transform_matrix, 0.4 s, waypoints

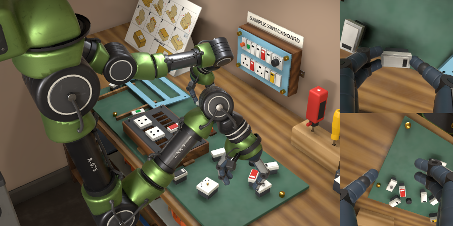R 457 -312 165, 0 0 -100, -53 85 0, 56, tips 0 -37 146, 12 36 147, -12 36 147. L 678 157 57, 0 0 -100, -34 94 0, 39, tips 0 28 145, 12 -28 147, -12 -28 147. Base. Camera -122 -948 1006, 41 69 -59, 84 -55 -6
right matrix: -0.849 -0.528 0.000 0.457 -0.528 0.849 0.001 -0.312 -0.001 0.001 -1.000 0.165; gripper: 0.056; thumb: 0.000 -0.037 0.146; index: 0.012 0.036 0.147; middle: -0.012 0.036 0.147
left matrix: -0.941 -0.338 -0.001 0.678 -0.338 0.941 0.001 0.157 0.001 0.001 -1.000 0.057; gripper: 0.039; thumb: 0.000 0.028 0.145; index: 0.012 -0.028 0.147; middle: -0.012 -0.028 0.147
base: 0.000 0.000 0.000

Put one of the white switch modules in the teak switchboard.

right matrix: -0.850 -0.527 0.000 0.456 -0.527 0.850 0.002 -0.312 -0.001 0.002 -1.000 0.165; gripper: 0.057
left matrix: -0.996 0.078 0.037 0.648 0.078 0.997 -0.012 0.134 -0.037 -0.009 -0.999 0.118; gripper: 0.024; thumb: 0.000 0.010 0.139; index: 0.012 -0.013 0.143; middle: -0.012 -0.012 0.142
